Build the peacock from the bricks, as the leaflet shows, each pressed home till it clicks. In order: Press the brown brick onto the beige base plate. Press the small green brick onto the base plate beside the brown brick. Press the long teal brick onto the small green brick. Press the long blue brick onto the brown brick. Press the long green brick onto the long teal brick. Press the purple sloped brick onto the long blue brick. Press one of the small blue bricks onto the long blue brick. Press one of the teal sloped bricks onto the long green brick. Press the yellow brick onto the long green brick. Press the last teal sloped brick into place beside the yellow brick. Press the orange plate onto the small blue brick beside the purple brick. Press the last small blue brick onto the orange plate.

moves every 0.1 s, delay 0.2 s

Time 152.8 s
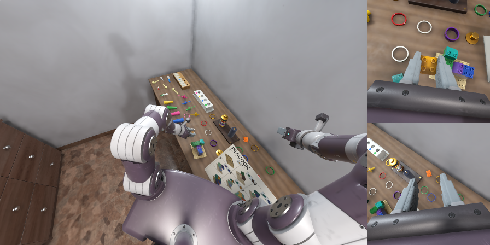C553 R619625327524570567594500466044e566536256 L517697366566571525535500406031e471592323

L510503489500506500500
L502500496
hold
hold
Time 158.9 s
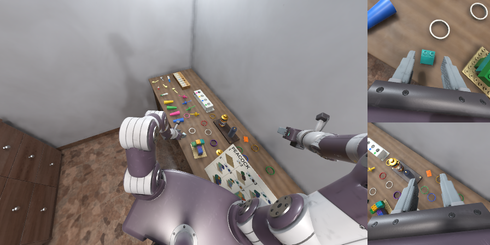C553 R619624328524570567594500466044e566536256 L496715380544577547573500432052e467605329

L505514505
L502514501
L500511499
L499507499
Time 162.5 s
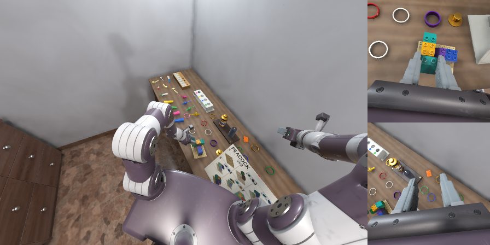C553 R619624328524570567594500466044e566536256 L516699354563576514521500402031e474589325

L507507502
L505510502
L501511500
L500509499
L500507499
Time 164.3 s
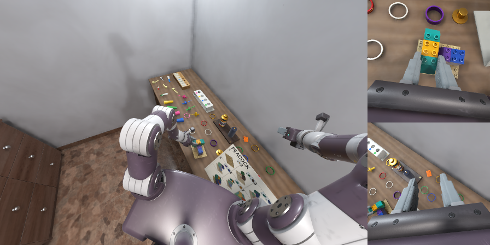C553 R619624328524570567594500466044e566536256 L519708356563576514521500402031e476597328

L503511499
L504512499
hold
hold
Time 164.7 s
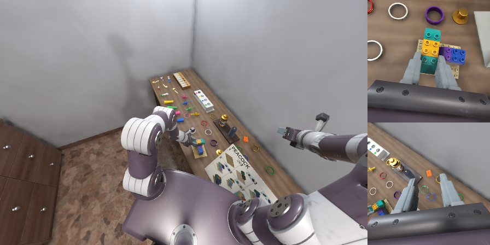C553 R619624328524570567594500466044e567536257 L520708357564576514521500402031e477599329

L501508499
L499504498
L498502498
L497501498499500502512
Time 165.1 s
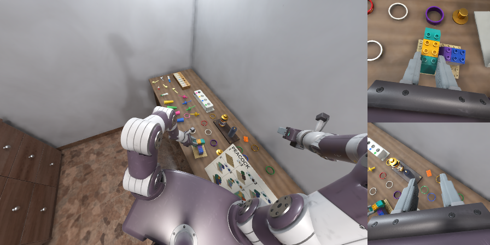C553 R619624328524570567594500466044e567536257 L520708356564575514521501402031e477599329

hold
L498500498
hold
L500497499
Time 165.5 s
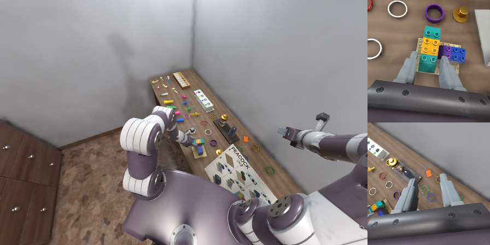C553 R619624328524570567594500466044e566536256 L519709355563576514521500402043e476598328

L500488499
L499479499
L499484499
L500494499
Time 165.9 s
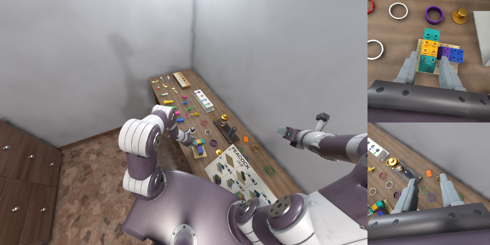C553 R619624327524570567594500466044e566536256 L519705355563577514521500402043e476596327

L500499499500500499500
hold
hold
R500514505500499500509 L491486504500495500500
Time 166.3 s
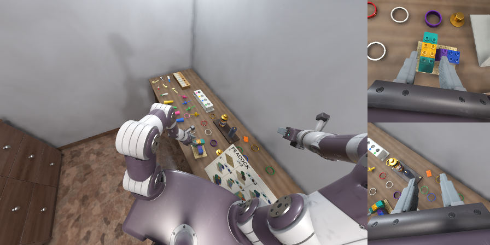C553 R619624328524570567594500466044e566536256 L519702355563576514521500402043e476592326

R502530513 L481472509501490500500
R503541519500498500500 L475463513501487499500
R503547521 L472459515501485498500
R503549522501498499500 L471457516501484499500
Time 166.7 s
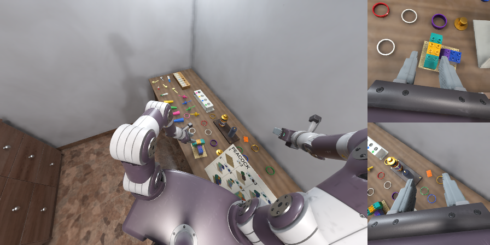C553 R620633332523571567595500467053e570540260 L513695358562576521531501405043e473587324

R503549522501498499500 L470455516501483499500
R504549522500498500500 L469455515501483499500
R504550522500498500500 L469455515500484499500
R503550522500498499500e510525515 L469456516500484499500e490464488
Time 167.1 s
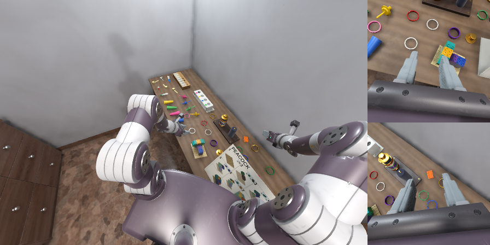C553 R621655342520571568596500471053e581554273 L501676365556574536553502415043e466572316

R503550523501498499500 L469455516501483499500
R503550523501498499500 L468455515501483499500
R503550522500498500500 L469456515501484499500
R504549522501498500500 L468455515501484499500
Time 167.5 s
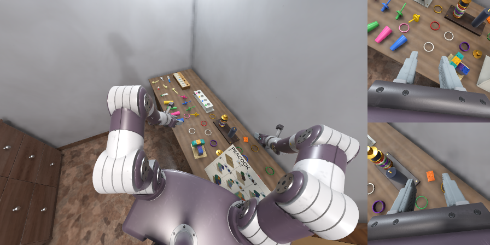C553 R623678352518571568597500474053e589574285 L488658372547573550572501430043e462558308

R504550522501498499500 L468455515501483499500
R503550523500498499500 L468455515501483499500
R503547522500498500500 L469457514501484499500
R502538517 L475465511501487499500
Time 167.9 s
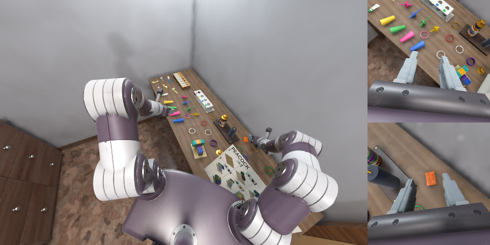C553 R625700362516571569597500477053e593596294 L474639379534572561587501450043e460547298

R501526511501499499500 L483475507501491499500
R500513505 L490486503500495500500
Re502503504 L496495501500498500500
hold
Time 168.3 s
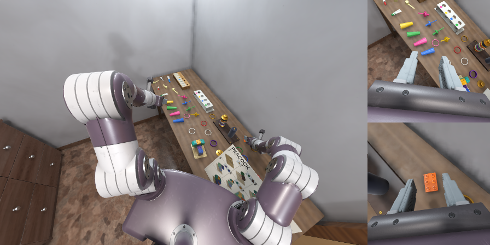C553 R626715369514571569598500480053e595614299 L465626383525571566594500465043e459540293

hold
R502504507
R503510514
R503512516500501500500
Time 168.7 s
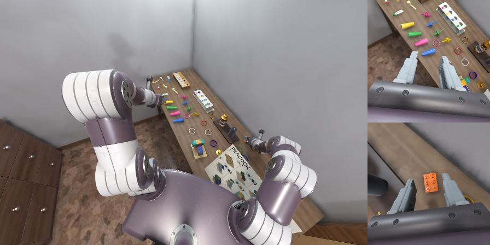C553 R626715370515570569598500480053e596614300 L465626383524571566594500466043e460539293

R503512515
R501513509
R500514503500500500500 L499499498
R500511500
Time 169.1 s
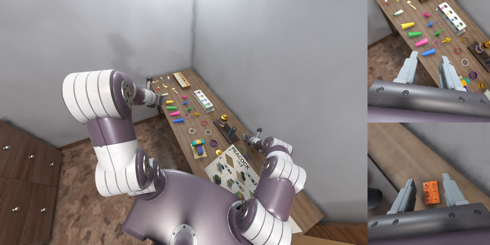C553 R628721376515571569598500479053e595622303 L465626383524571566594500466043e459539292

R500506499
R500502499
hold
hold
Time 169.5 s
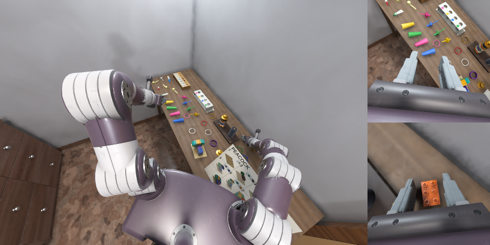C553 R628725377515571569598500479053e595628303 L465626383524571566594500466043e459539292

R500499499500500500460
R500499499500500500460
R499499499500500500460
R499499499500500500490
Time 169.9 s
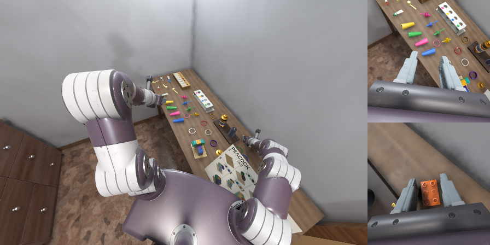C553 R628725377515571569598500479032e595629303 L465626383524571566594500466043e460539292

R499499499500500500490
R500499499500500500490
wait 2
R499499499
hold
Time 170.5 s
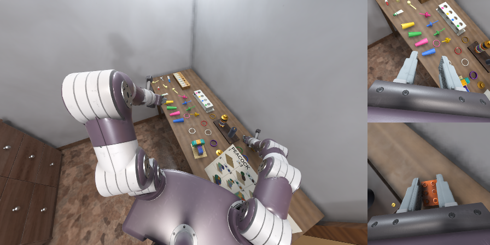C553 R628725377515571569598500479031e595629303 L465626383524571566594500466043e460539292

hold
R499483499
R496467498
R488457495500496500500
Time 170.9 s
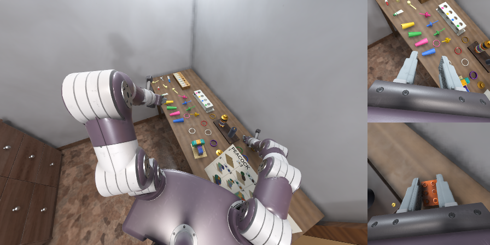C553 R628725376515571569598500479031e595629303 L465626383524571566594500466043e459539292

R480455491500492500500
R473454488500490501500
R469456487500490501500
R465459487500490501500
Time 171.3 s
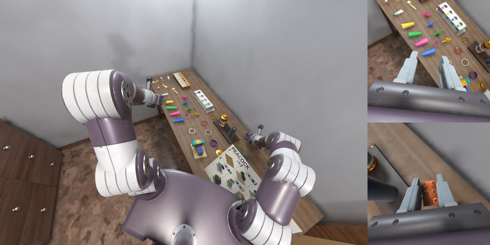C553 R622707374511571570599499486031e594611302 L465626383524571566594500466043e460539292

R460463489499489501500
R455469492499489500500
R451475496500490500500
R447482500500489501500
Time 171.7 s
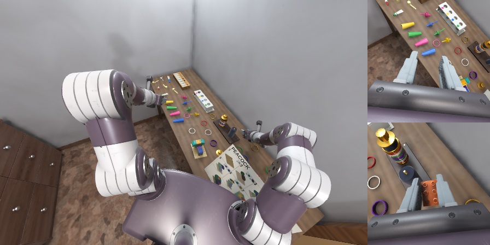C553 R607690370500571571600500500031e589591300 L465626383524571566594500466043e460539293

R446487504500489501500
R445493507500489501500
R445497508500490501500
R446498509500490500500
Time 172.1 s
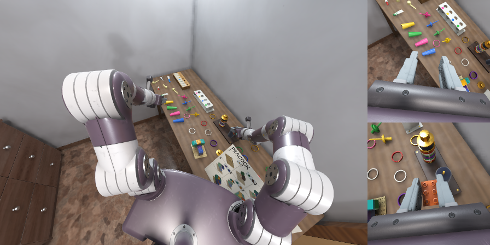C553 R585683371490571570599500515031e579582300 L465626383524571566594500466043e460539293

R445499509500489500500
R445499509501489501500
R446499508501490501500
R446499508500490501500
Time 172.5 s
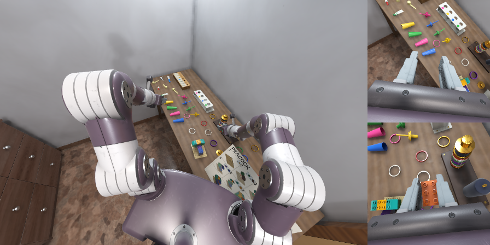C553 R562683375479571567595500530031e567581303 L465626383524571566594500466043e460539293

R448499508500490500500
R458499506500492500500
R472499504500495501500
R486499501500497501500
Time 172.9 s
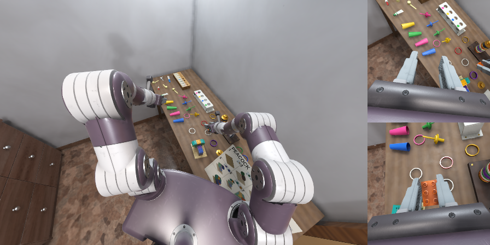C553 R539683380470571564590500543031e556582306 L465626383524571566594500466043e460539292

hold
R500499498
hold
B499500499
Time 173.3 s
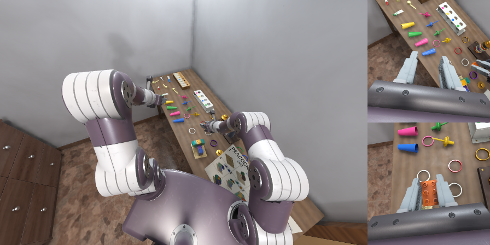C553 R534683381467571562589500546031e552583307 L465626383524571566594500466043e460539292

B494505490
B483513473
B473522456
B466528445
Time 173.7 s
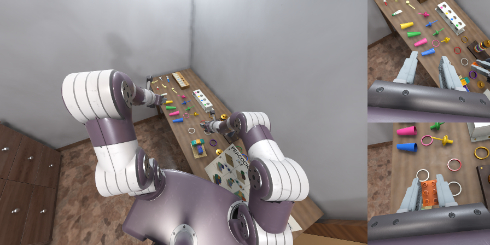C553 R533683380467571562589501546031e551583307 L465626383524571566594500466043e459539292

B462531440
B463530441
B470525450
R502501502500500500500 B480517466
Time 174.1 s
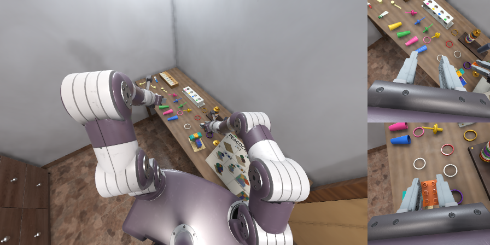C553 R534682381467571562589500546031e553583310 L465625383524571567594500466043e461539293

B491508484
R504502502
hold
hold
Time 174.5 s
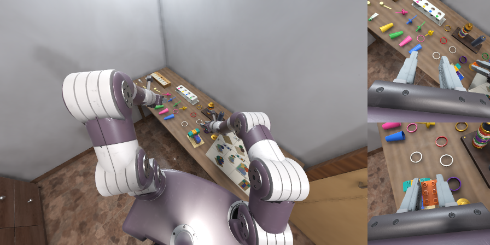C553 R535682381468571563589500546031e554583308 L466626384524571567594500466043e462539293

hold
hold
hold
hold
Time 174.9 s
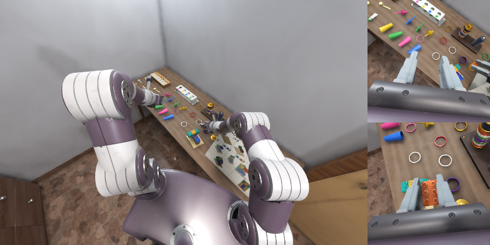C553 R534683380467571562589500546031e552583307 L465626383524571566594500466043e460539292

hold
hold
R497506490
R494514481
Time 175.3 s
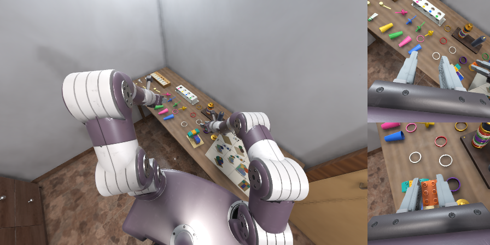C553 R534683381467571562589500546031e552583307 L465626384524571566594500466043e460539293

R492520475
R491523472
R490525470
R490524472
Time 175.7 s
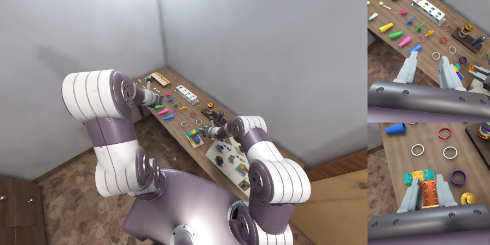C553 R531690373467571562589500546031e551586305 L465626383524571566594500466043e460539293

R493519477
R495512484
R497506491
hold
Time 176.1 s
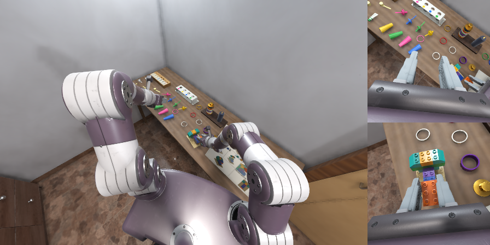C553 R527699362467571563589500546031e548592303 L465626383524571566594500466043e460539293

hold
R501499499
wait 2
R495501513
R491505524
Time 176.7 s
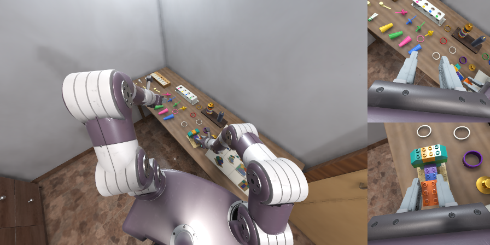C553 R527701361467571562589500546031e547594303 L465626383524571566594500466043e460539293

R494509518
R498511506
R500509499
R501507498
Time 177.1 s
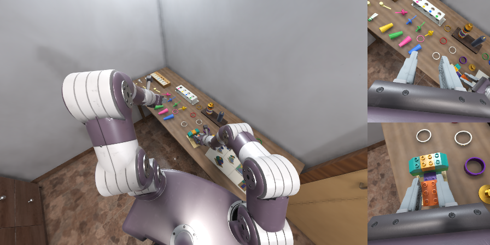C553 R524703368467571562589500546031e546598306 L465626383524571566594500466043e460539293

R501505498
R500503499
R500501499
hold
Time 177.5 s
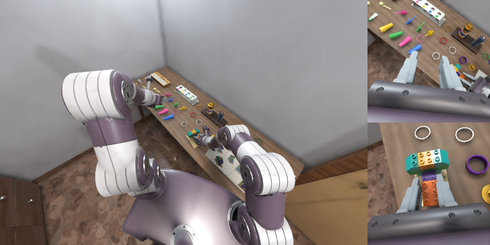C553 R524707368467571562589500546031e546601307 L465626383524571566594500466043e460539293

hold
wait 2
R501500499
R501501499
R500502499
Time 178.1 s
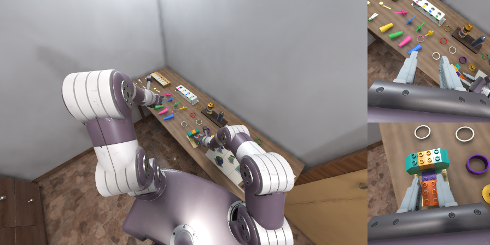C553 R524707368467571562589500546031e545602307 L465626383524571566594500466043e460539293

R500502499
R500504499
R500506499
R500509500
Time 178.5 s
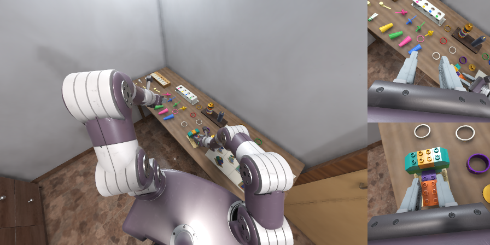C553 R524708368467571562589500546031e545603307 L465626383524571566594500466043e460539293

R500511500
R500510500
R500511500
hold
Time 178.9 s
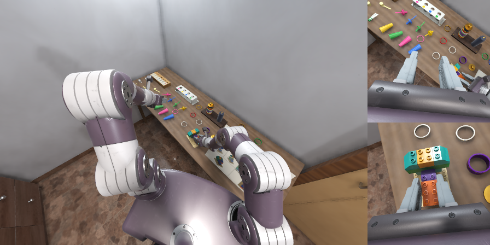C553 R524709369467570563589500546031e546604308 L465626384524571567594500466043e460539294

hold
R500508499
R501504498
R501502498
R501501498499500499512
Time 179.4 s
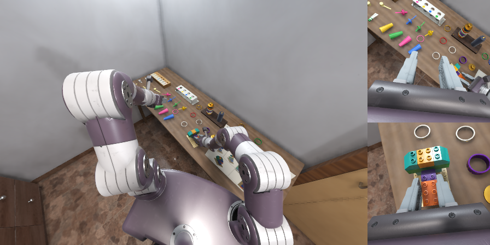C553 R524709370467570564589500546031e546605309 L465625384524571567594500466043e460539294

R501500498
hold
hold
R500497498
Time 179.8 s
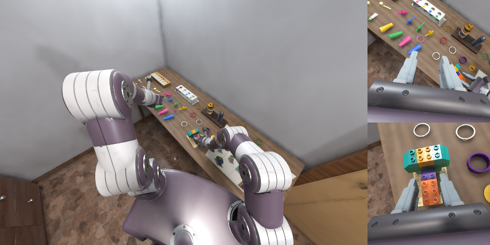C553 R524710368467571563589500546043e546604307 L465626384524571566594500466043e460539293

R500488498
R500477498
R501473499
R501474500
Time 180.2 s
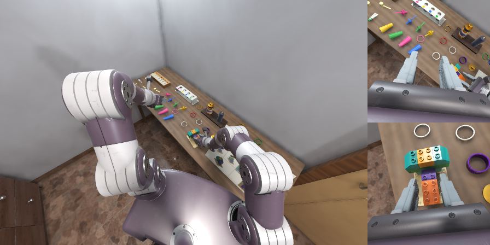C553 R524708368468571563589500546043e545602306 L465626383524571566594500466043e460539292

R503476507
R506477516500500501509
R508475522
R510472525
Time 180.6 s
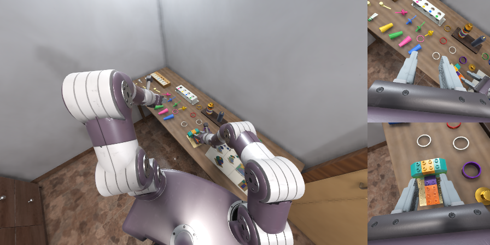C553 R525697369468571563589500546043e546592305 L465626384524571566594500466043e460539293

R510470526
R509471524
R508477519
R506484513
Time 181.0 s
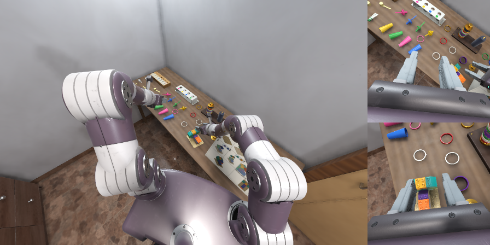C553 R529685380467571563589500546052e549585306 L465626383524571566594500466043e460539292

R503491507
hold
hold
hold
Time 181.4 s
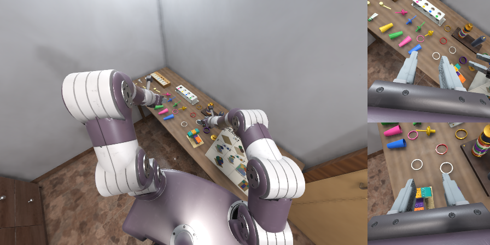C553 R531678387467571563589500546052e551582308 L465626383524571566594500466043e460539292

B501499500
B508495500
B521488500
B534481500
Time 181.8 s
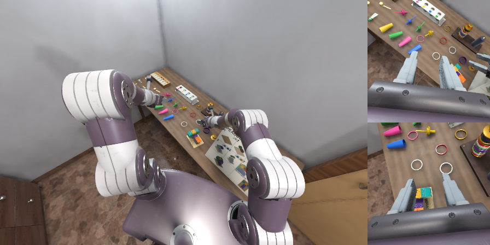C553 R531678387467571563589500546052e551582308 L465626384524571567594500466043e460539293

B542477500
B544476500
B538479500
B526485499
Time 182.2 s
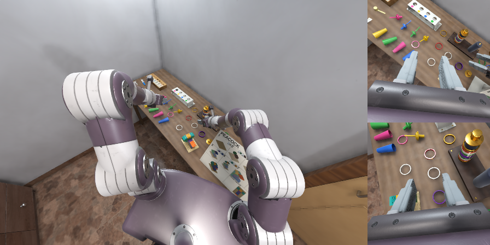C553 R532678387467571563589500546052e549582307 L466626384524571566594500466043e458539291

B512493499
hold
hold
hold
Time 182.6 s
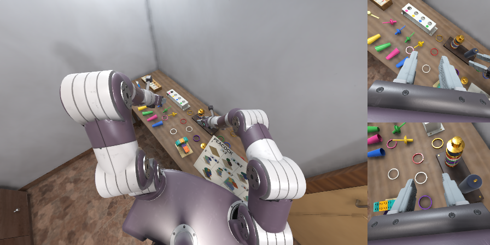C554 R530679385467571563589501546052e548581306 L464626382524571566594500466043e458539289

hold
hold
hold
hold
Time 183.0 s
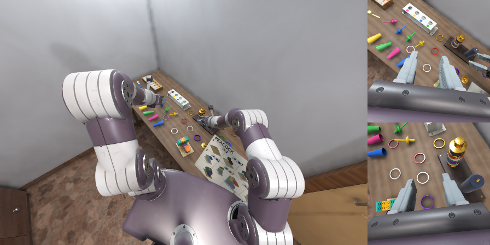C553 R531678387467571563589500546052e551582308 L465626384524571566594500466043e460539293

hold
hold
R506488494499498499500
R515479487498496498500
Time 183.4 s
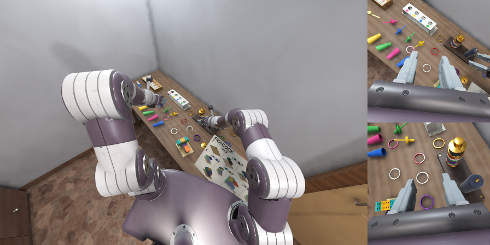C553 R531678387467571563589500546052e551582308 L465626383524571567594500466043e460539293

R527481476497494497500
R536489466497493496500
R541495461497493496500
R542499460496492496500
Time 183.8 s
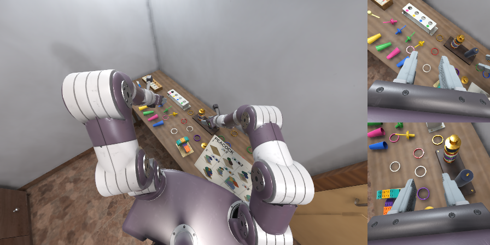C553 R539671379466574559585498552052e555574305 L465626383524571566594500466043e460539292

R542500461496492496500
R542501462496493496500
R541501461496493496500
R542501461496493496500
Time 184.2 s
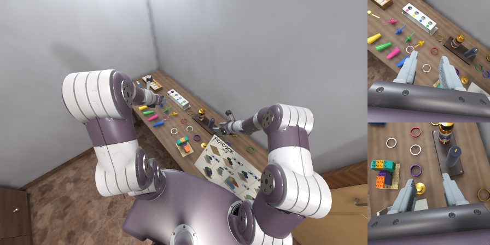C553 R555671365464578552580496560052e566567299 L465626383524571566594500466043e460539293

R542501461496492496500
R542501461496492496500
R542501460496493495500
R542501460496493495500
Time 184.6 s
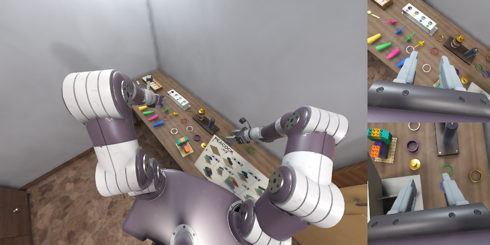C553 R575671347463582543572495570052e577564293 L465626383524571566594500466043e460539293

R542500461496493496500
R542500461496493496500
R541501461496493496500
R542501462496492495500
